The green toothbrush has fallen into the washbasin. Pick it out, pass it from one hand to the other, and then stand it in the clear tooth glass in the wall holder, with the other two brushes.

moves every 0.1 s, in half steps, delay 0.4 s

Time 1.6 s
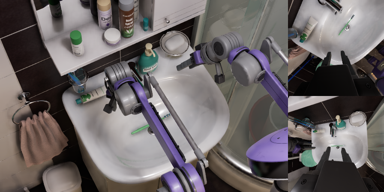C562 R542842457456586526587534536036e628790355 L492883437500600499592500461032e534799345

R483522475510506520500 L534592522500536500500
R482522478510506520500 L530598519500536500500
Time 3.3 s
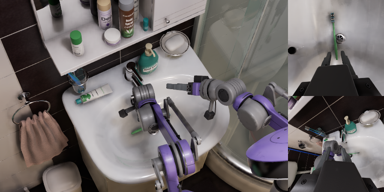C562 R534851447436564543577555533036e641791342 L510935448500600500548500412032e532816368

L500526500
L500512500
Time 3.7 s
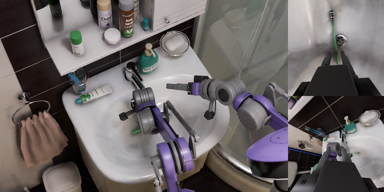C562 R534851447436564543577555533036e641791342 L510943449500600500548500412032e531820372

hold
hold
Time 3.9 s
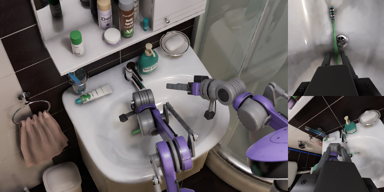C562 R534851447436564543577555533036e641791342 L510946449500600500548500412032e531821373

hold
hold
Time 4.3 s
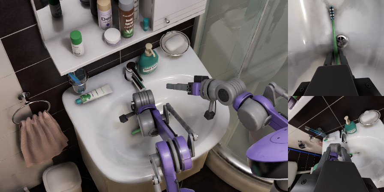C562 R534851447436564543577555533036e641791342 L510946449500600500548500412010e531821373

hold
L500490500502500499500
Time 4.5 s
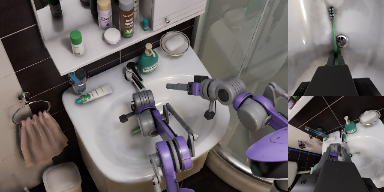C562 R534851447436564543577555533036e641791342 L510946449500600500548500412009e531821373

L502476499502500496500
L501456497504500491500
R499500498 L500438496508500486500
R494502494 L496422489512500481500
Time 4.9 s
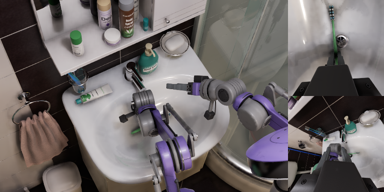C562 R534851447436564543577555533036e641791342 L510945449500600500548500412009e531821373

R487508489501500502500 L490410483515500475500
R474516480502502503500 L482406478516500469500
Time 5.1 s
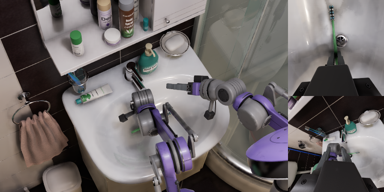C562 R534851447436564543577555533036e641791342 L510940449503600501548500412009e530818370

R463522473502502503500 L476408475518500468500
R453526465503502505500 L474414472519500465500
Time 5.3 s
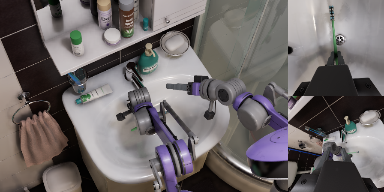C562 R533851446436564543577555532036e641791343 L510932447510599505548500412009e530813365

R448530459503502505500 L475422470519500465500
R447532457503502505500 L474432469519500465500
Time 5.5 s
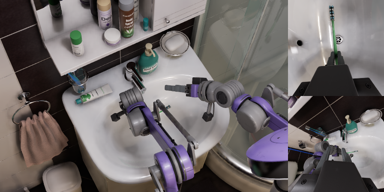C562 R532853445436564543577555533036e641791343 L508924446518598510548500412009e530810361

R448532459501502506500 L473440467519500465500
R451530462501502506500 L473442467519500465500
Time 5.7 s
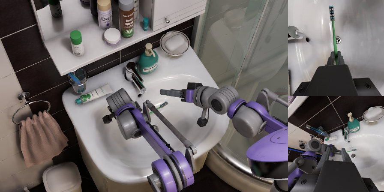C562 R527855442435562544576556532036e642791345 L506914443530594517548500412009e528806355

R457524467 L474444469518500468500
R469516476501500502500 L476448472516500469500
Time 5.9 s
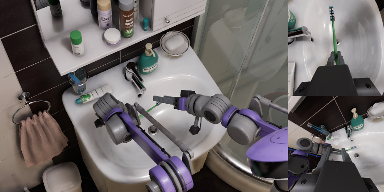C562 R520859436434560546575557533036e641791350 L502904439544586525548500413009e526803348

R483510487501500502500 L480456475514500473500
R491506493 L484470481510500482500
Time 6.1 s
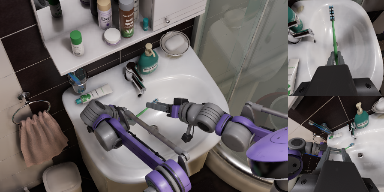C562 R514863432433558547574559532036e640791353 L499898435555578531549500413009e524803346

L491482489505502490500
L497492495
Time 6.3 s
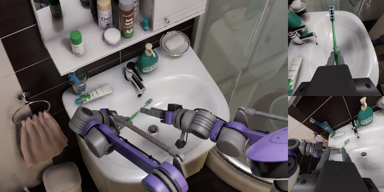C562 R511864430433557547574559533036e639791355 L497893432561571535549500413009e523803345

L500498500501500497500
hold
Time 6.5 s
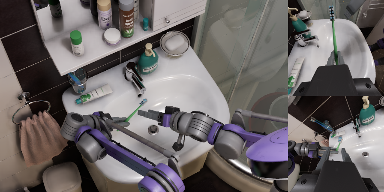C562 R510865428433556548573560533036e637790356 L495888430568562538549500413009e520803344

L500500500
hold
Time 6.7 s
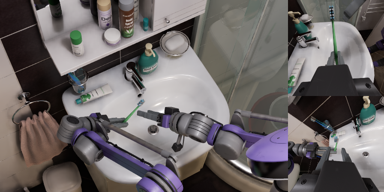C562 R510866428433557548573560533036e637790356 L494887429570560538548500412009e519804344

hold
R493506504
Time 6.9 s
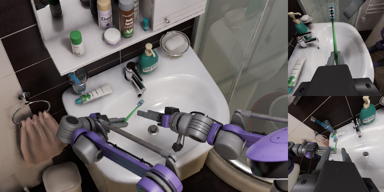C562 R510866428433557548573560533036e637790356 L494887429570560539548500412009e519804344

R484512512498500501500
R474518518
R468520521
R469522519
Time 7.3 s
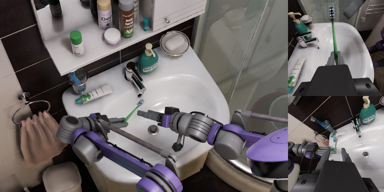C562 R510866428433557548573560533036e636790357 L494887429570560539548500412009e519804344

R474520515
R482516513
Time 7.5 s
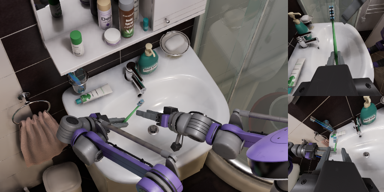C562 R507867430432557547573560532036e632790359 L494887429570560539548500412009e519804344

R487510510
R493506504
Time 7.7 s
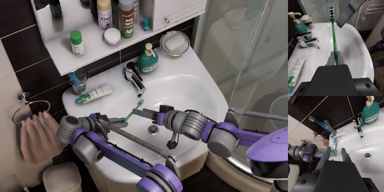C562 R504870432432557547573560532036e628790361 L494887429570560539548500412009e519804344

hold
R500500500
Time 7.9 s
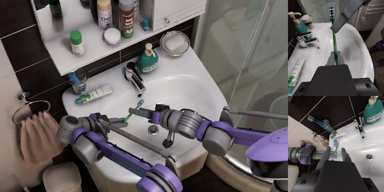C562 R501872434432557547573560532036e624791363 L494887429570560539548500412009e519804344

R500500500500500500464
hold
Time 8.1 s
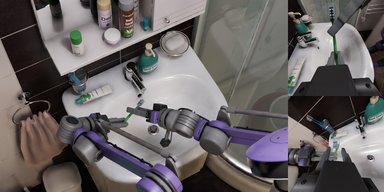C562 R500873435432557547573560532036e623791364 L494887429570560539548500412009e519804344

hold
hold
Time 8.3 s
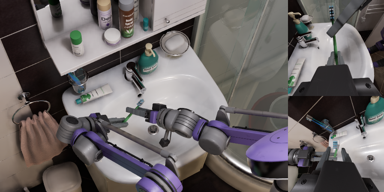C562 R500873435432557547573560532036e623791364 L494887429570560539548500412009e519804344

hold
hold
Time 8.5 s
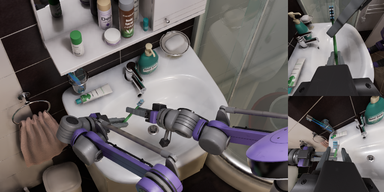C562 R500873435432557547573560532030e623791364 L494887429570560539548500412009e519804344

hold
hold
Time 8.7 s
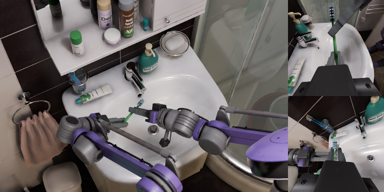C562 R500873435432557547573560532011e623791364 L494887429570560539548500412009e519804344

L500500500500500500525
hold
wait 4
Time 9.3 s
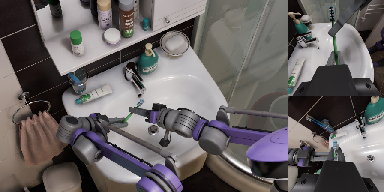C562 R500873435432557547573560532010e623791364 L494887429570560539548500412009e519804344

L497498499
L493494497
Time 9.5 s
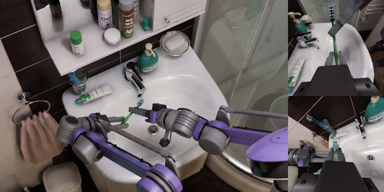C562 R500873435432557547573560532010e623791364 L494887429570560539548500412032e519804344

R497496502 L484490489
R492492502503502498500 L472486480
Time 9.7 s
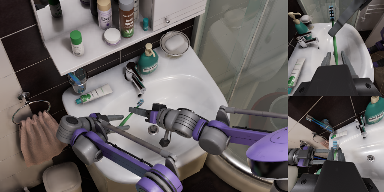C562 R500873435432557547573560532010e623791364 L494887429570560539548500412034e519804344

R483486506511504496500 L456488470
R469476511518506491500 L448496459
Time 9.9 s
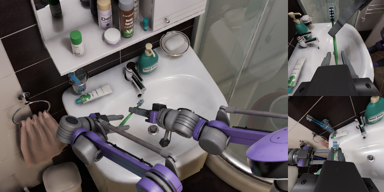C562 R500873435432557547573560532010e623791364 L493887429570560539548500412034e519804344

R459468517525508487500 L441508452
R453460519528510485500 L438516446
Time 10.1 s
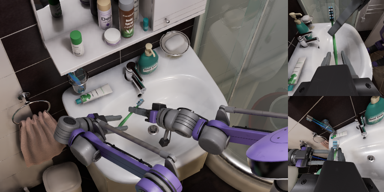C562 R500872435433557548573560532010e623791364 L492885427570560539548500412034e519804344

R449456519531512486500 L439518448
R447454520533512485500 L446516453
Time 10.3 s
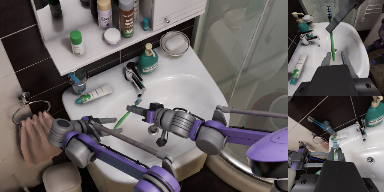C562 R496870436436555553576555535010e621791365 L485884422570560539548500412034e516804343

R449452519533510485500 L459514462
R449452519533510485500 L474510476
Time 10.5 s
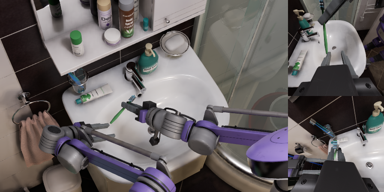C562 R493867438440554559579549537010e619791366 L480886418570560539548500412034e515805342

R449454519533512485500 L486504488
R449454519533512485500
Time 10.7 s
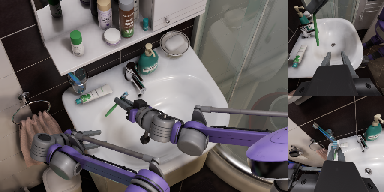C562 R485861441447548570585537538010e610793368 L472888411570560539548500412034e510808341

R450456521531510486500
R450462525528510488500
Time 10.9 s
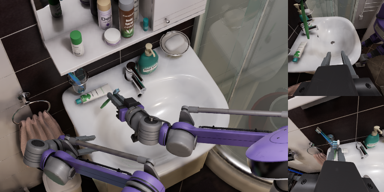C562 R481857442451544575587530539010e607794369 L469889409570560539548500413034e508808341

R452472533524508490500
R453484542518506491500
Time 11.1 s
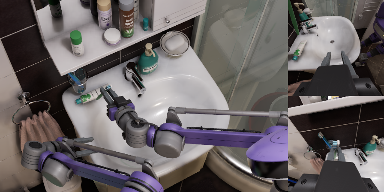C562 R474850445459535584591517538010e597798370 L468889408570560539548500412034e507809341

R456494547513504495500
R462500546510502497500
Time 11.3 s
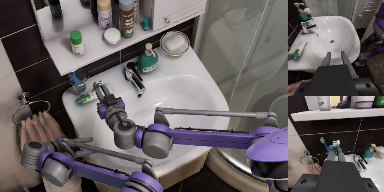C562 R469846448463528589593509536010e589802371 L468889408570560539548500412034e507809341

R470502536505500497500
R481502523503500498500
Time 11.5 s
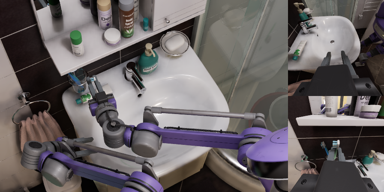C562 R465844451466524591594504534010e586804372 L468889408570560539548500412034e507809341

R491500512
R496500505
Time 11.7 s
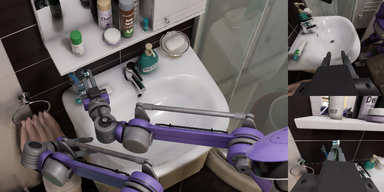C562 R460844456468521592594501533010e580808373 L468889408570560539548500412034e507809341

hold
hold
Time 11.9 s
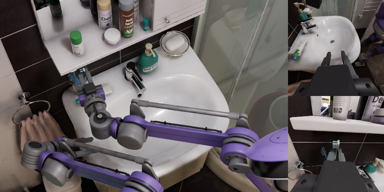C562 R457844460468519593595499533010e575812375 L468889408570560539548500412034e507809341

R498506501497500499500
R497516507493500497500
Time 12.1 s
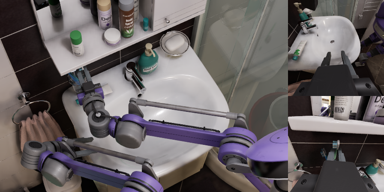C562 R456844461468519593595499533010e575813376 L468889408570560539548500412034e507809341

R494532513490500495500
R491544517483500491500
R491546520479502492500
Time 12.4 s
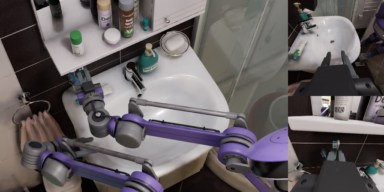C562 R456844461468519593595499533010e575813376 L468889408570560539548500412034e507809341

R492544519479502492500
R494542517480500493500
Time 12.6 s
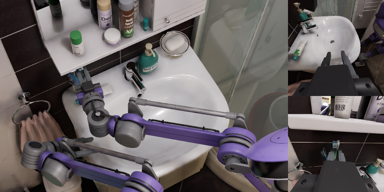C562 R456847462468522592595499533010e574814376 L468889408570560539548500412034e507809341

R496538516478500494500
R498534515481500495500
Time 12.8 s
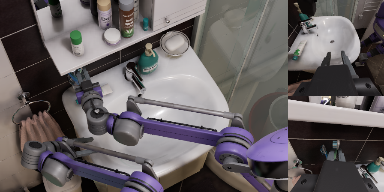C562 R455852464470530591595498533010e572817378 L468889408570560539548500412034e507809341

R498532513484500496500
R498530508486500497500
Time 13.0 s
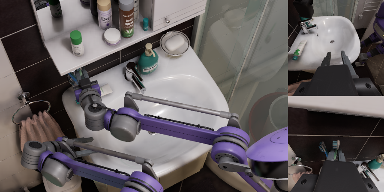C562 R454856466471537588595498532010e570819379 L468889408570560539548500412034e507809341

R497526507489500497500
R497520507492500498500
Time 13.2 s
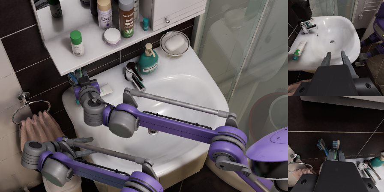C562 R454860468472545585595498532010e569821381 L468889408570560539548500412034e507809341

R499512505495500499500
R501506502
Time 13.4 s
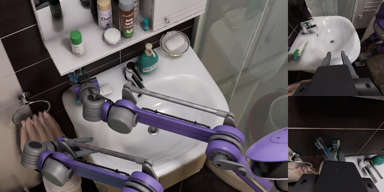C562 R453864469473550582595499532010e567823382 L468889408570560539548500412034e507809341

hold
hold
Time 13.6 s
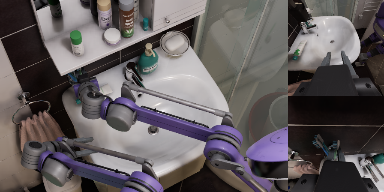C562 R453866469473553581595499532010e567824382 L468889408570560539548500412034e507809341

hold
R498502501499500498512
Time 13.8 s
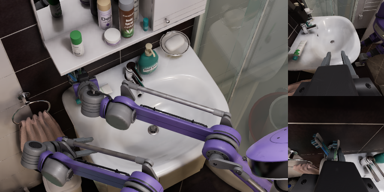C562 R453868470473555579595499532010e566825383 L468889408570560539548500412034e507809341

hold
hold
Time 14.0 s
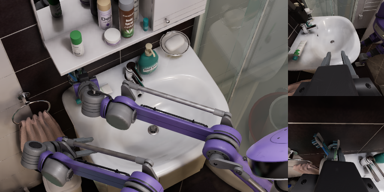C562 R453868470473554579595500532010e567824383 L468889408570560539548500412034e507809341

hold
R502498496
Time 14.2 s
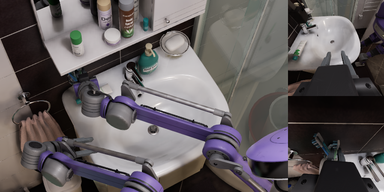C562 R453868470473554579595499532010e567824383 L468889408570560539548500412034e507809341

R502494492
R505490485
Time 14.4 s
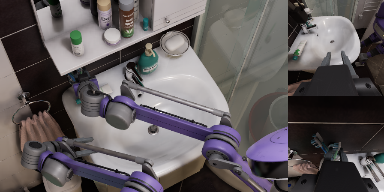C562 R453868470473555579595499532022e566825383 L468889408570560539548500412034e507809341

R509484476
R512480465
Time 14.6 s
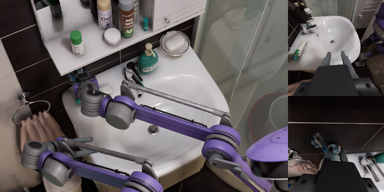C562 R453868470474555579595499532022e566825383 L468889408570560539548500412034e507809341

R516480453
R520482439500500500540
